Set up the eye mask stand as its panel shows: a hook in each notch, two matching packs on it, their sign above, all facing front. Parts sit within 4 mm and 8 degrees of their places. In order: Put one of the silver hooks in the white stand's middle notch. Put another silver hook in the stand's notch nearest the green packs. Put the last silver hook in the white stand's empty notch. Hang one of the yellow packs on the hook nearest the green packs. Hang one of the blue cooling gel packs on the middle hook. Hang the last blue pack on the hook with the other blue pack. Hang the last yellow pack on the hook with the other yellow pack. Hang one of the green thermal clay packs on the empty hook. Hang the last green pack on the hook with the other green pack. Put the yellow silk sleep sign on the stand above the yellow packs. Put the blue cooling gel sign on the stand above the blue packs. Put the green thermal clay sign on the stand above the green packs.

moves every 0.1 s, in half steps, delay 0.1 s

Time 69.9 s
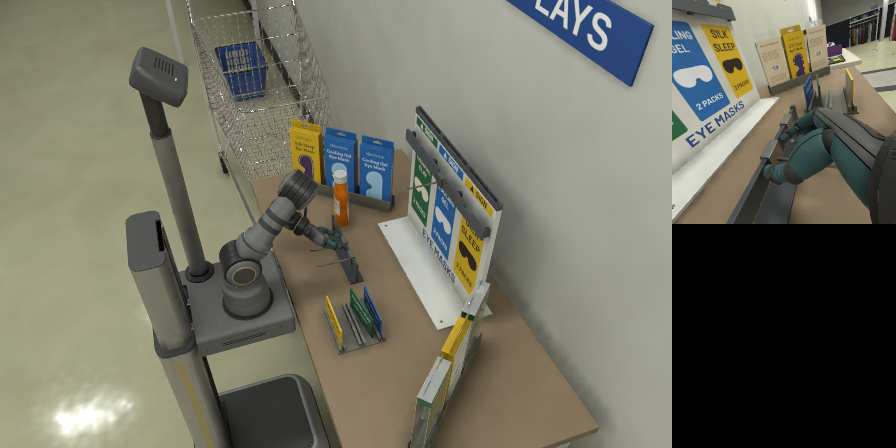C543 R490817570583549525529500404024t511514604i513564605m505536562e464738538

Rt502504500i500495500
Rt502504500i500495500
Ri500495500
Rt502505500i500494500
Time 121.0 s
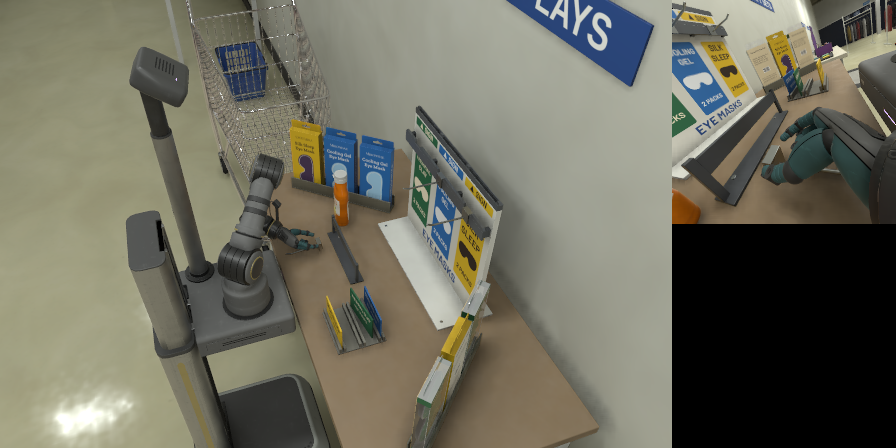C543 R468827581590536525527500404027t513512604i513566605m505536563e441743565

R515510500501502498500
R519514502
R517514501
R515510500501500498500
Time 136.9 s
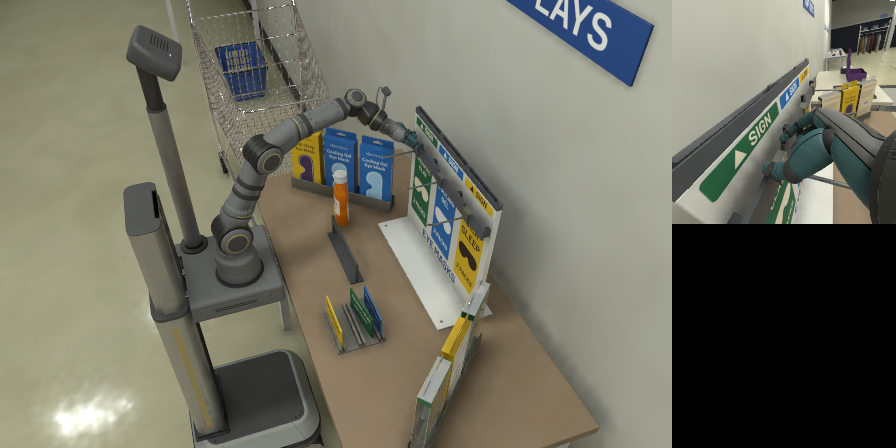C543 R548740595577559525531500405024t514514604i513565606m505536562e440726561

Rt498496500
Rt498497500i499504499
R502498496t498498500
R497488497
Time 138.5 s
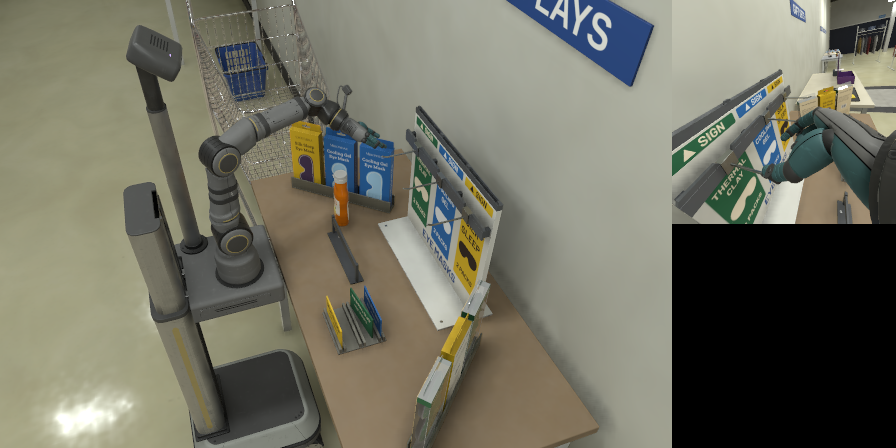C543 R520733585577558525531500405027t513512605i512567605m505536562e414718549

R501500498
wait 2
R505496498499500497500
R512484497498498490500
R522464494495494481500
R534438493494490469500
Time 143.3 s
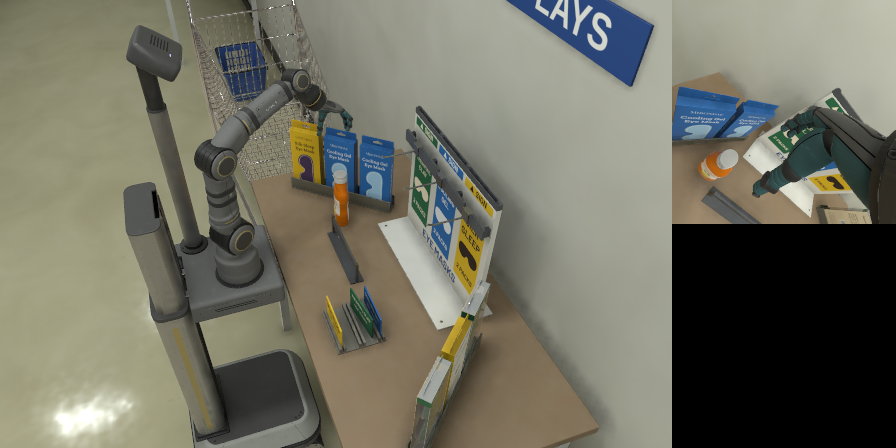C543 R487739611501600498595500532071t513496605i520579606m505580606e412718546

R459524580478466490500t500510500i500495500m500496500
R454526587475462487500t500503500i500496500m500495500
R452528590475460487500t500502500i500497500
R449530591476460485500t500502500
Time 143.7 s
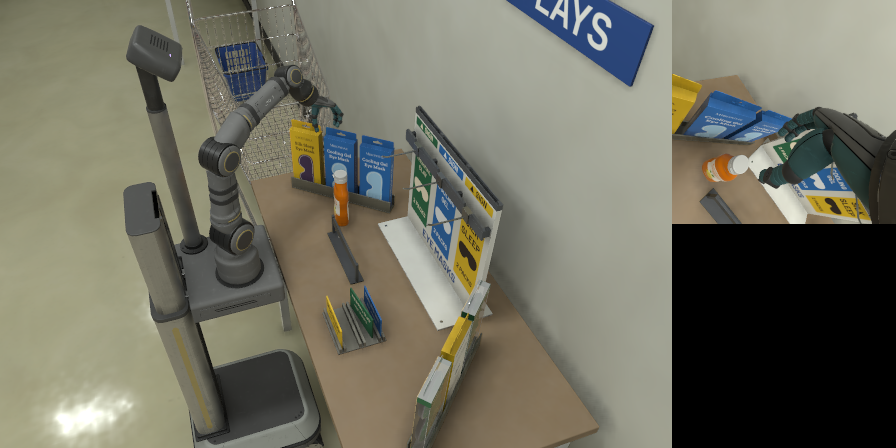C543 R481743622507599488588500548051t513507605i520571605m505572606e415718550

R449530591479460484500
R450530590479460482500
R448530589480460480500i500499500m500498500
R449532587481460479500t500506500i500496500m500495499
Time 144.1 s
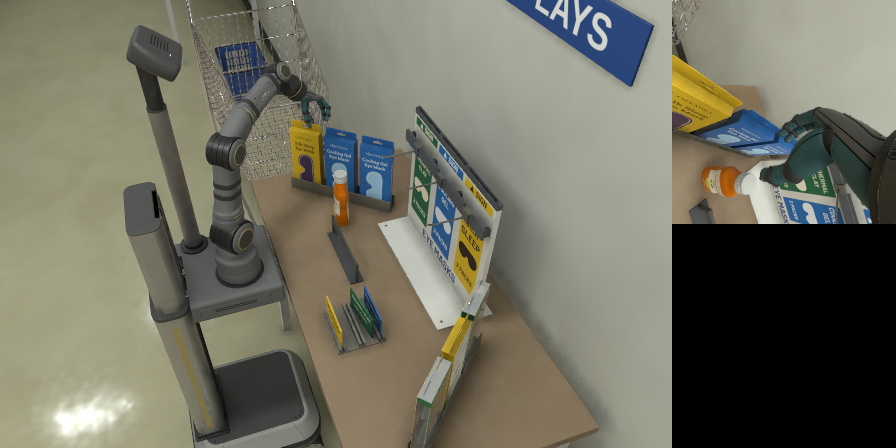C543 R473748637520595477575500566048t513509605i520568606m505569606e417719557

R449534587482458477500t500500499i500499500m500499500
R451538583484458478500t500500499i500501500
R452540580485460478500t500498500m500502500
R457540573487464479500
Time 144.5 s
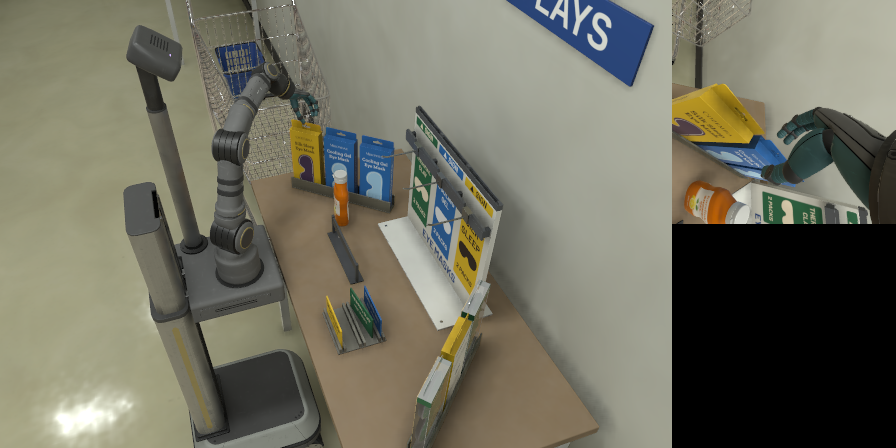C543 R465753651537589474558500581044t513511604i520567606m505567606e419721564

R466534557491472481500
R477526538495480487500
R488514519497488492500
hold
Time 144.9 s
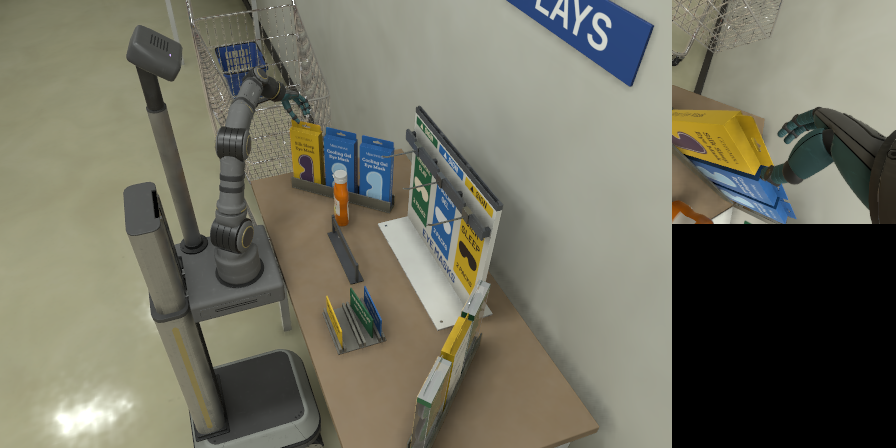C543 R459759662551583476543500590046t512510605i520568606m505568605e420723570

hold
R503500499
hold
hold
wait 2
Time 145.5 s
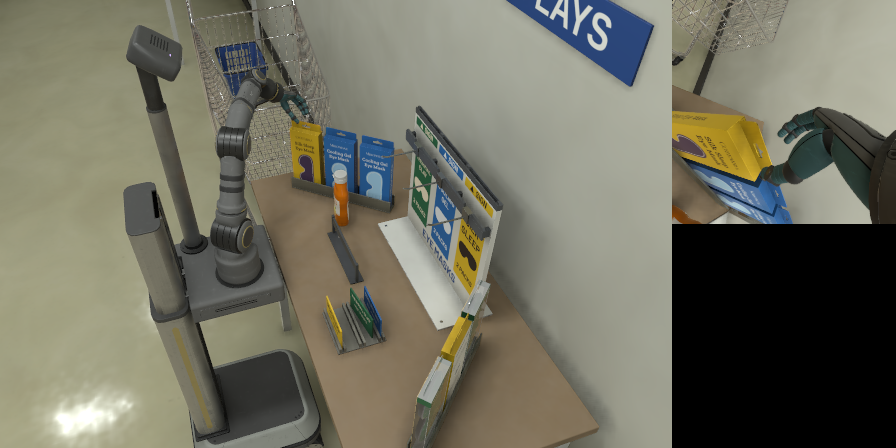C543 R458760663553582476541500591046t512510605i520568606m505568605e419723570

hold
R503498497
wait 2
R503508497
R503522497
R503540497
R503552497
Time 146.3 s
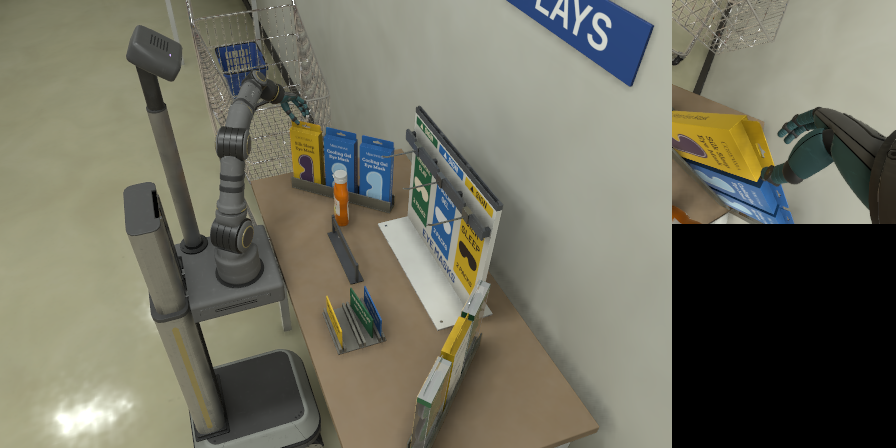C543 R459761663553582476541500591046t512510605i520568606m505568605e419723570

R503558499502500501500
R503556499
R501548498
R501536498t500503500i500497500m500497500
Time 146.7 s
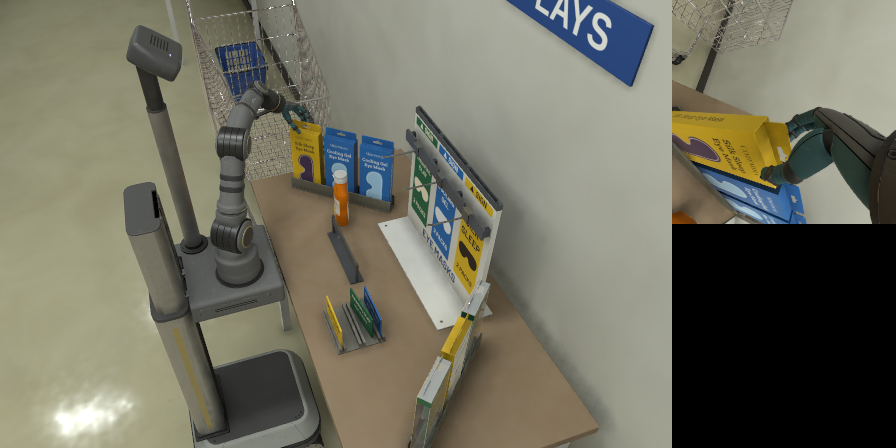C543 R459771663552582477541500591046t513510605i520568606m505568605e420723570

R501524498t500505500i500495500m500495500
Rm500495500
R503506499t500505500i500495500m500495500
Rt500504500i500494500m500495500
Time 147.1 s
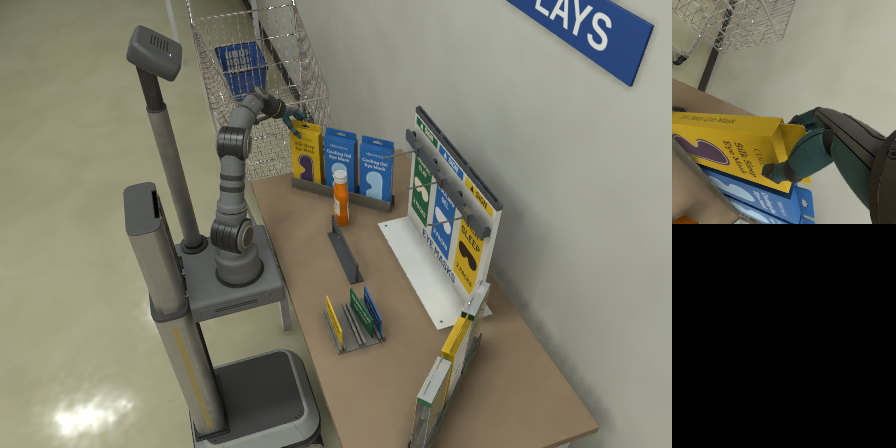C543 R459775663552582477541500591037t513514605i520564606m505564605e420723571

Rt500505500i500494500m500495500
Rt500505500i500494500m500495500
Rt500500499i500499500m500497500
Rt500505499i500497499m500498499
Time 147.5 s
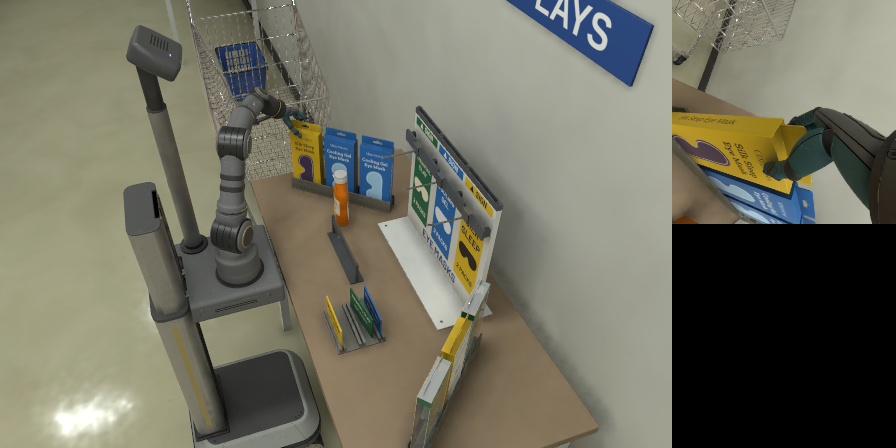C543 R459775663552582477541500591030t513516605i520559606m505559606e420723571

Rt501510498i500496499m500497499
Rt501512498i500495499
Rt501512498i500495499m500496499
Ri499494498
Rm500495498
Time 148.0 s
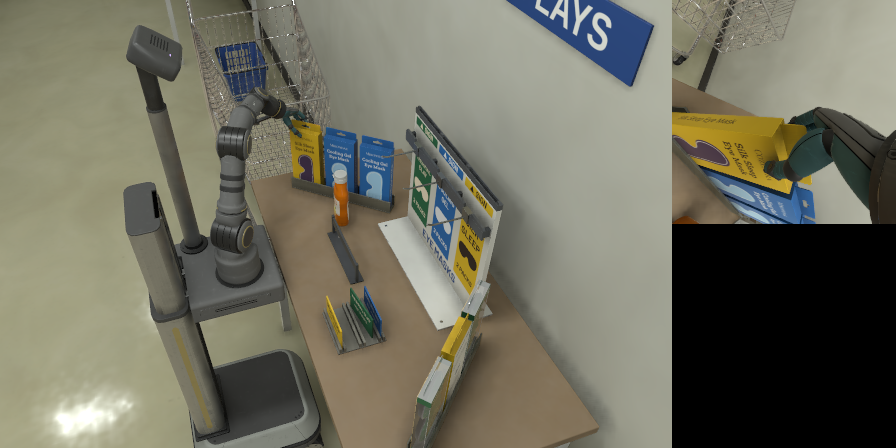C543 R459775663552582477541500591029t513517604i520559606m505559605e420723571

Ri499494499
R502494496
R502490496
R502480496
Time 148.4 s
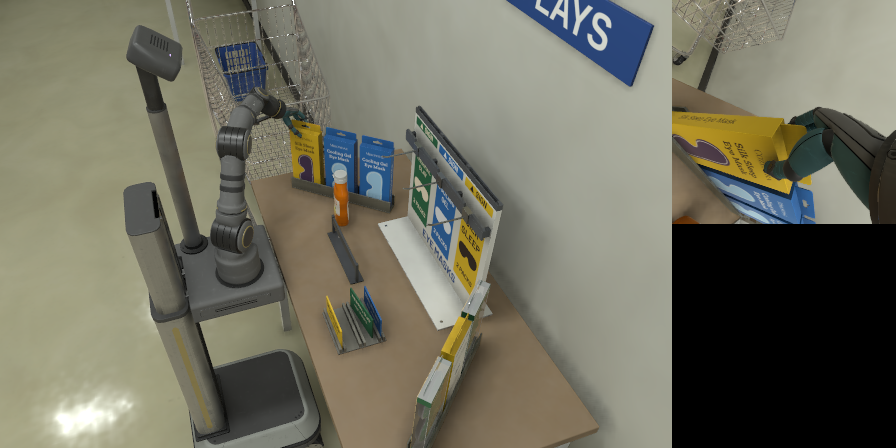C543 R459775663552582477541500591029t513517605i520558606m505559605e420723571

R503472499
R503468499
R501470498
R501478498
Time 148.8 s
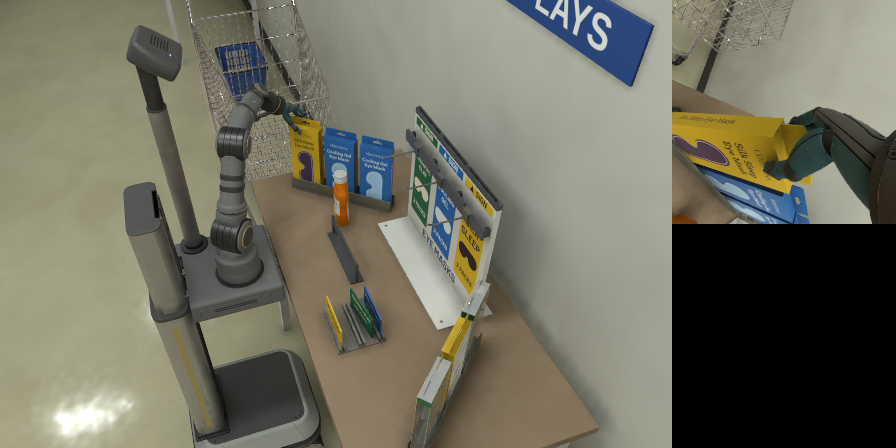C543 R459771663552582477541500591029t513517605i520558606m505559605e420723571

R502486496
hold
hold
hold
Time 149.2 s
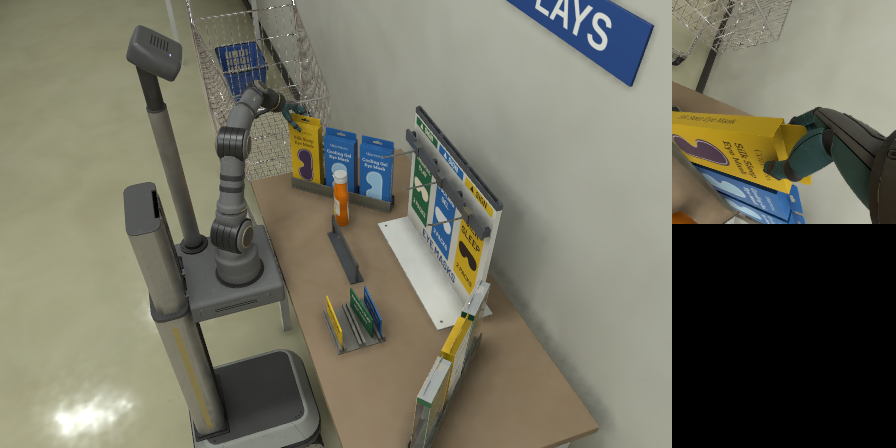C543 R459769663552582477541500591029t513517605i520558606m505559605e420723570

hold
hold
hold
R503488499
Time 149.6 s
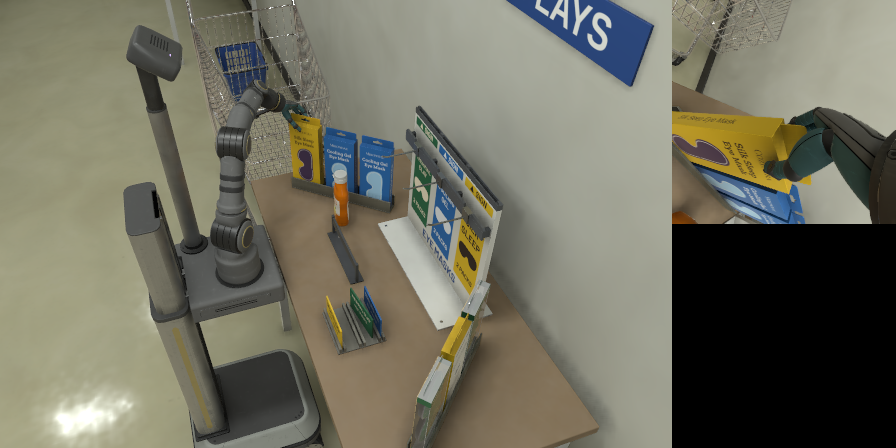C543 R459769663552582477541500591029t513517605i520558606m505559605e420723570

R501474498
R502448496
R502430490500502500500
R503420462500506500500
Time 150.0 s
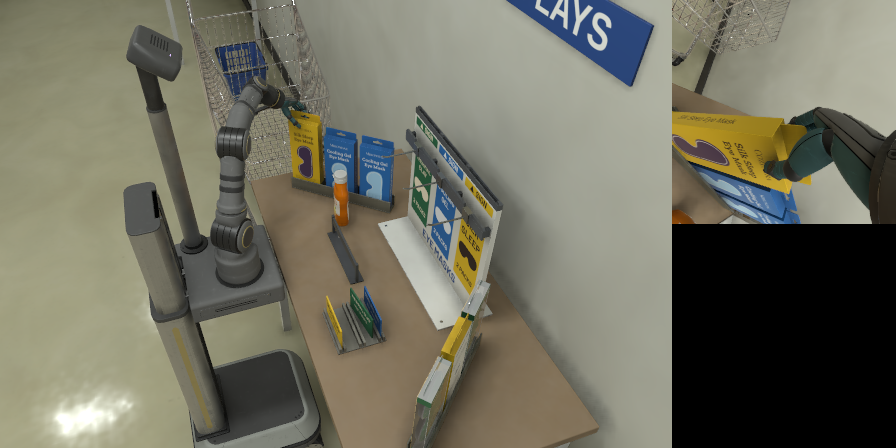C543 R459764663552582477541500591029t513517605i520558606m505559605e419723570

R503418432500512500500
R505408413500514500500
R506396411500514500500
R509380430500510500500
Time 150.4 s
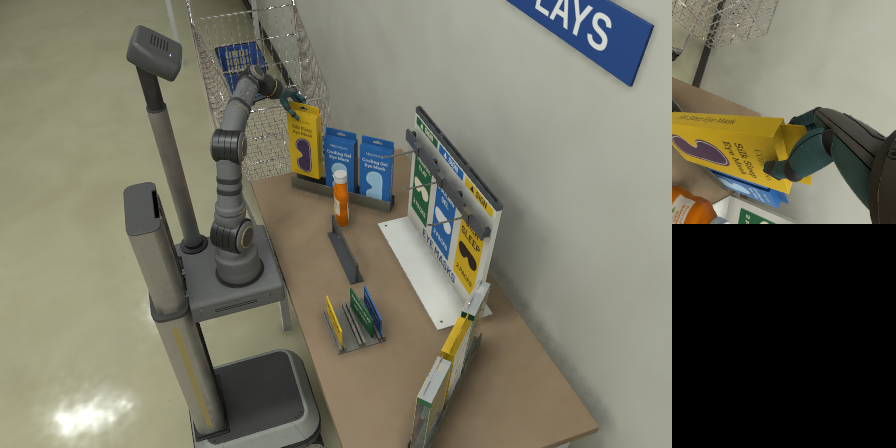C543 R459750653551582474546499589029t513517605i520558606m505559605e417720564

R510368448500508500500
R516364453500508500500
R525368448498510499500
R537390425498512499500
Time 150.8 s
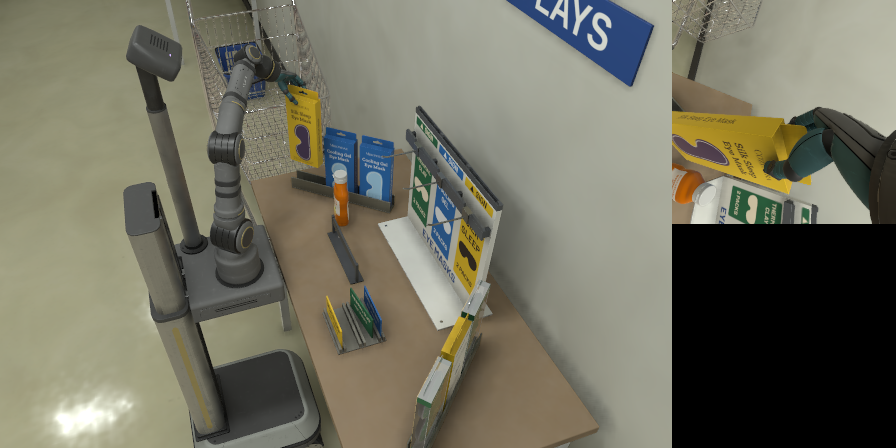C543 R461729644550582472550499587029t513517605i520558606m505559605e416720561

R549416401498516499500
R560446382500518500500
R564472373500520500500
R565494369500522500500
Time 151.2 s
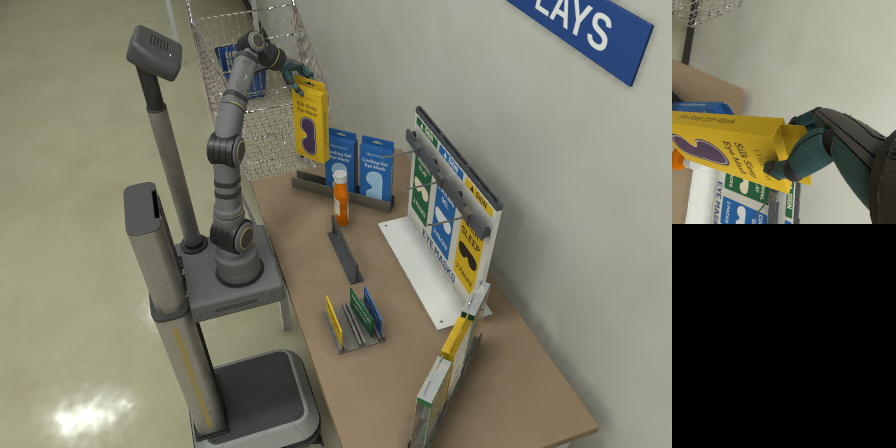C543 R468716628547582468557500582029t513517605i520558606m505559605e417719558

R566508367500522500500
R566518367500522500500
R568526368499522502500e468502432
R566534372499522502500
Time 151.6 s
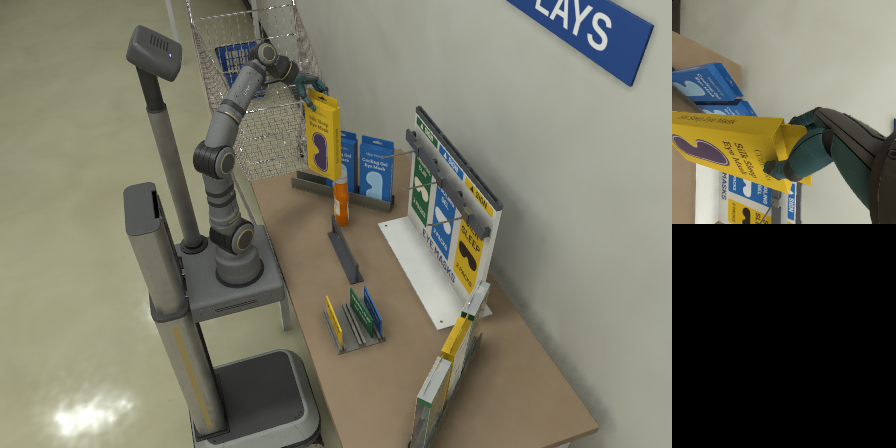C543 R478717607543582462566499575029t513517605i520558606m505559605e411718546

R566542374499522502500
R565546376500522500500
R563550375500520500500
R562552377500520500500
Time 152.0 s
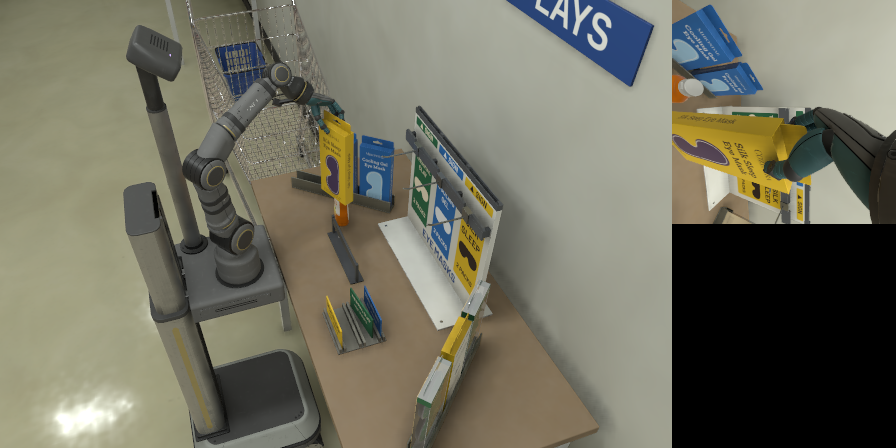C543 R488724586538582457575500566029t513517605i520558606m505559605e406719537

R562552377500520500500
R562552377500520500500
R562552377498520499500
R563552375498520499500e497504488
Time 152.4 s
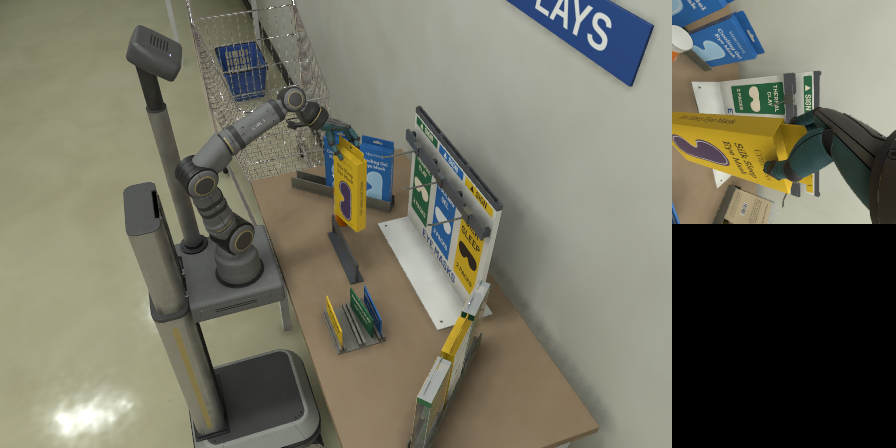C543 R498733566533582454582500557029t513517605i520558606m505559605e402720531

R565552376500520500500e503502493
R564552377500520500500e510500498
R565552380500520500500
R567548385498520499500
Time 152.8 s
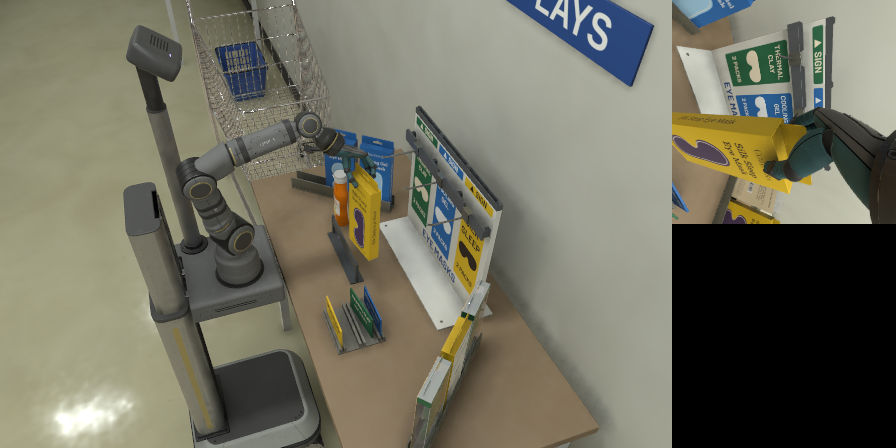C543 R508741546527582450588500548029t513517605i520558606m505559605e402721530

R571544391498518499500
R576538404498516499500
R580534415500514500500
R584530427500512500500
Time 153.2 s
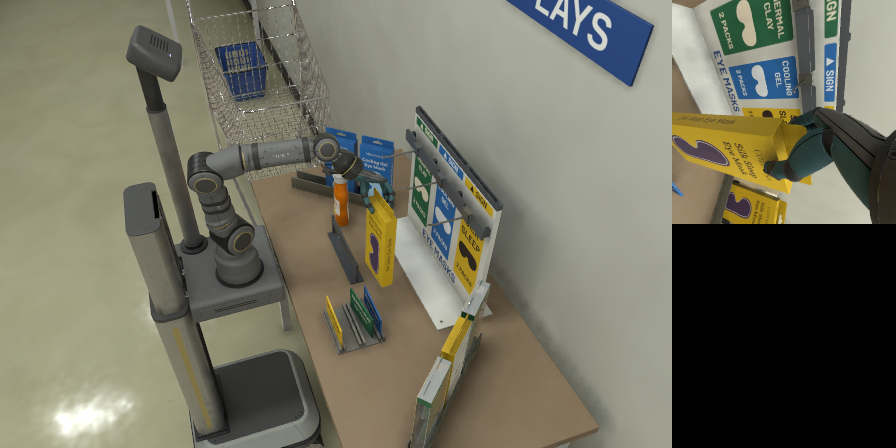C543 R519749529522582448592500539029t513517605i520558606m505559605e407719534

R584524436500510500500
R585516445498510499500
R583510455499508497500
R569508467499506497500
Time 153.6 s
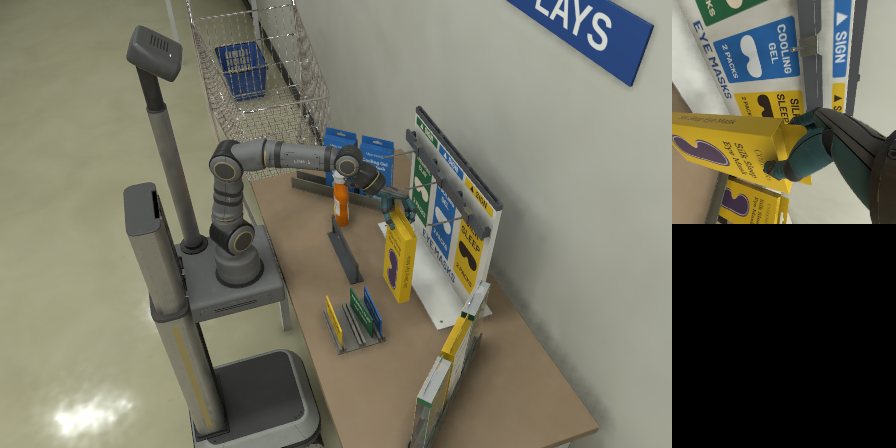C543 R532753518518583447594501533029t513517605i520558606m505559605e421718545

R554508476499504497500
R532504486
R516502494
hold
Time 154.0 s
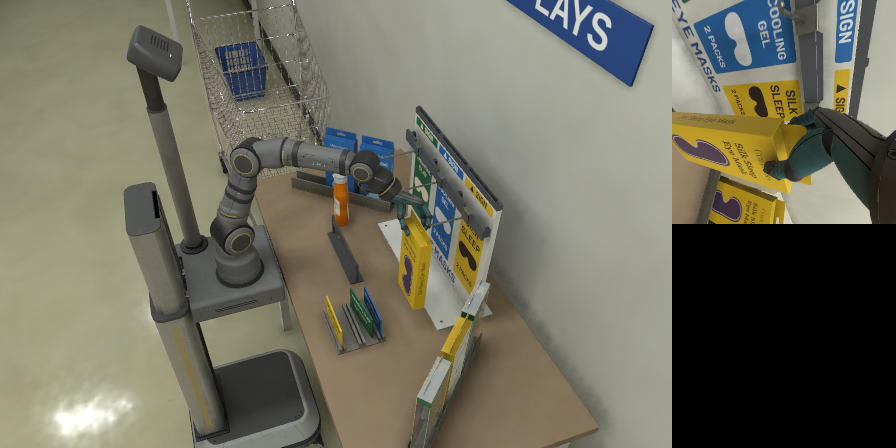C543 R540754514517582446595500530029t513517605i520558606m505559605e433721552

hold
hold
hold
hold
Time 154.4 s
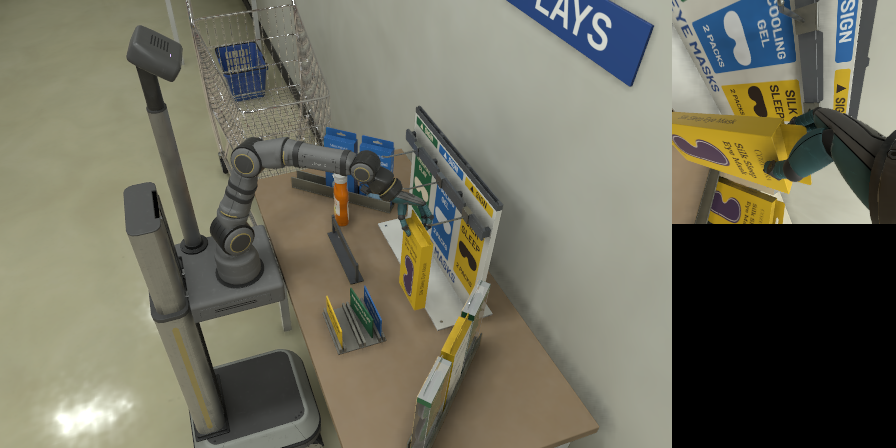C543 R540754514517582446595500531029t513517605i520558606m505559605e434722552

hold
hold
R499500502
hold
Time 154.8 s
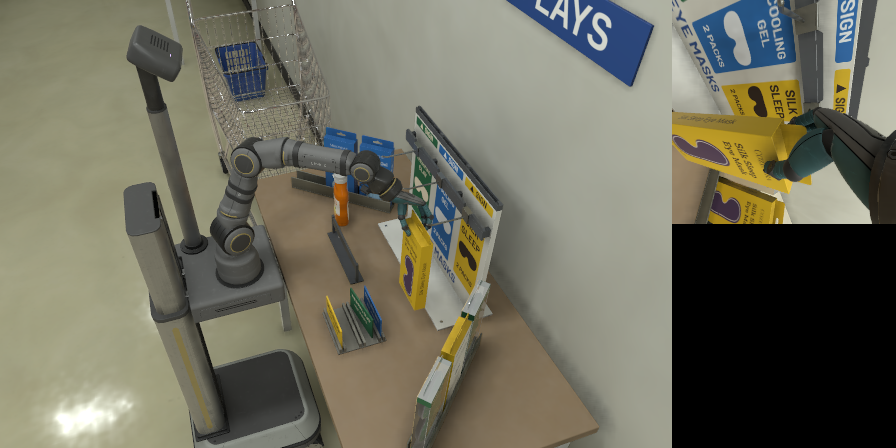C543 R540754514517582446595500531029t513517605i520558606m505559605e434722552

hold
hold
hold
R504500502
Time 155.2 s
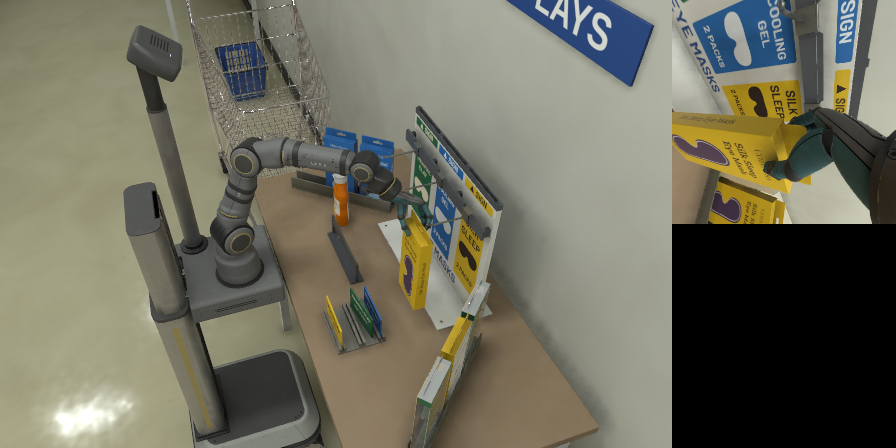C543 R540754514517582446595500531029t513517605i520558606m505559605e433722552

R509498504
R517498505
R521498507
R523500508
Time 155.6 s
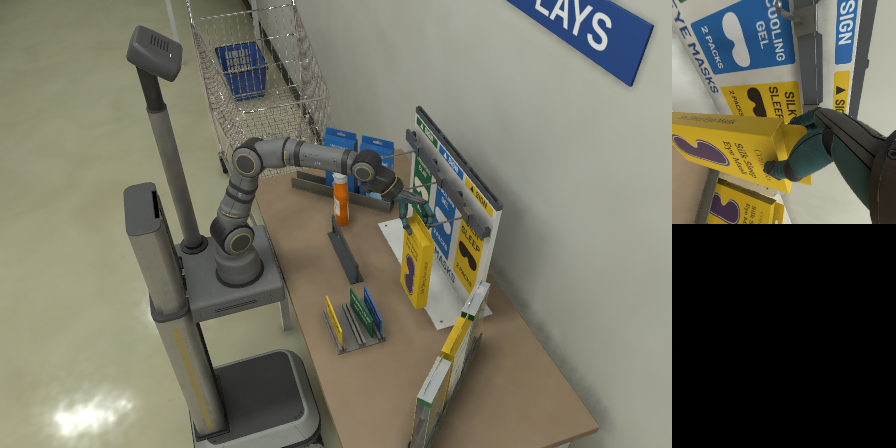C543 R542754515518582446595500531029t513517605i520558606m505559605e435722553

R523502508
R521504507
R520506504
R519508506
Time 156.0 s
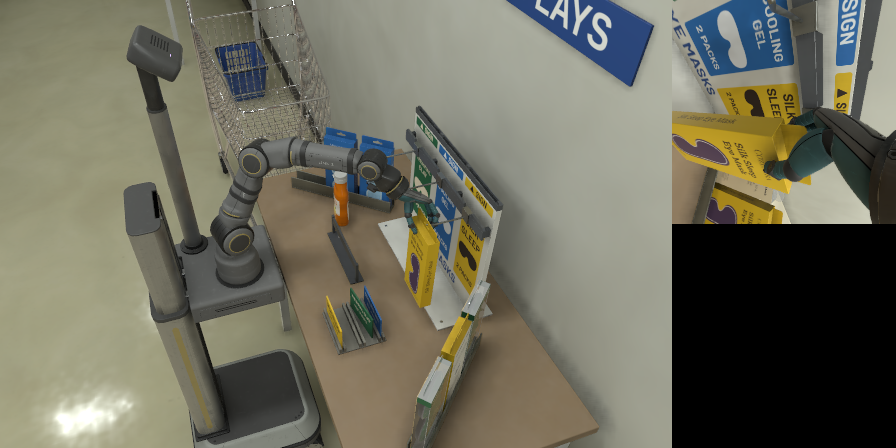C543 R545754516517582446595500531029t513517605i520558606m505559605e438724554

R521508507
R527506507
R533504510501498498500
R535504511
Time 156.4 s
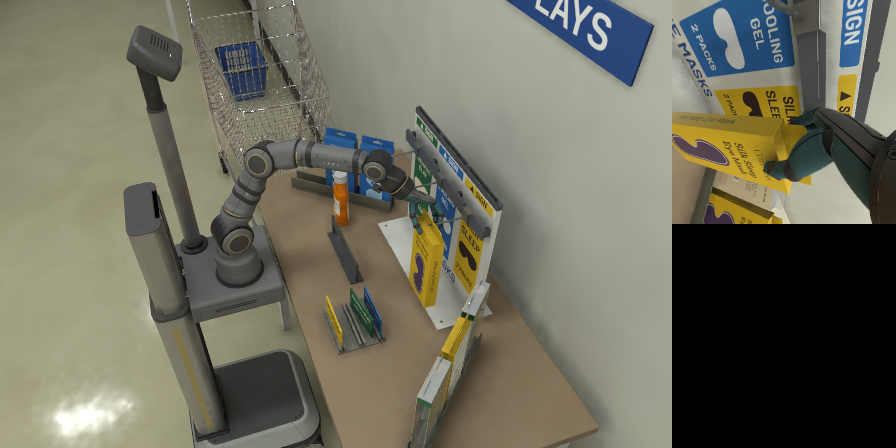C543 R549755518517582446595500531029t513517605i520558606m505559605e442725555

R536502511500500496500
R536502511500500496500
R536500511500500496500
R533502510502500496500
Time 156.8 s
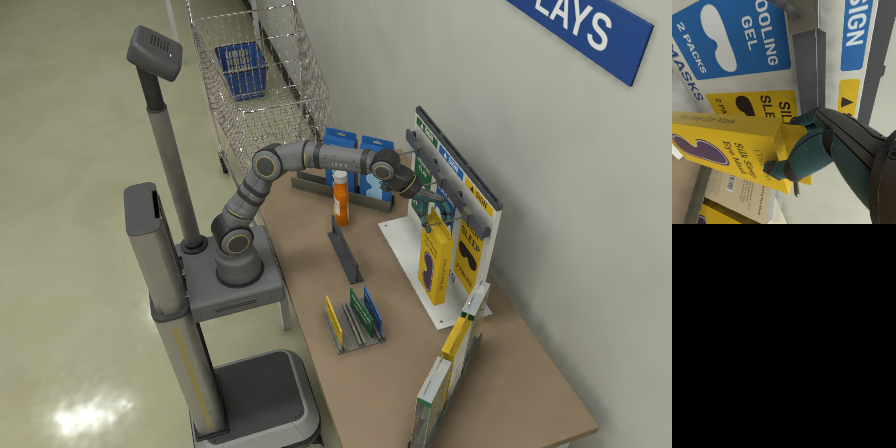C543 R555756519519582446595498531029t513517605i520558606m505559605e447728555

R526502509
R517502505
R510500502
hold
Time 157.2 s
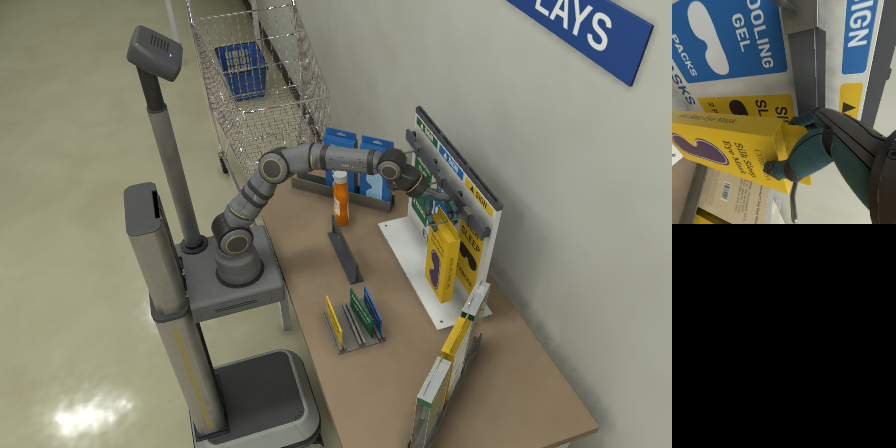C543 R559756521520582446595497531029t513517605i520558606m505559605e451731555

hold
hold
R500500500t501508499i499495499m500497500
Rt500503500i500498500m500499500
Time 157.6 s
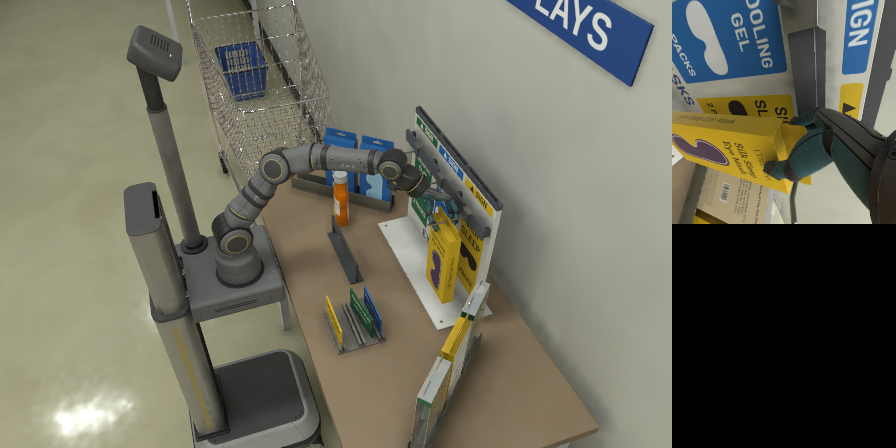C543 R559756521520582446595497531029t513517605i520558606m505559605e451731555

Rt500499500i500501500m500501500
Rt500499500i500501500
R498498499500496496500t500498500i500502500m500502500
R498496499502492490500t500498500i500503500m500503500
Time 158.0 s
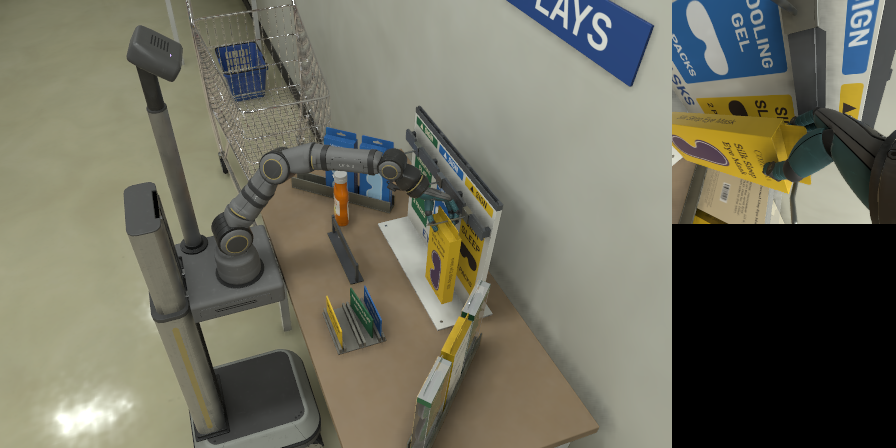C543 R559756521520582446595497531032t513515605i520560606m505560605e451731555

R494494499506484481500t500495500i500507500m500506500
R492490499509478474500t500496500
R489488500509474469500t500498500
R489488500511472465500
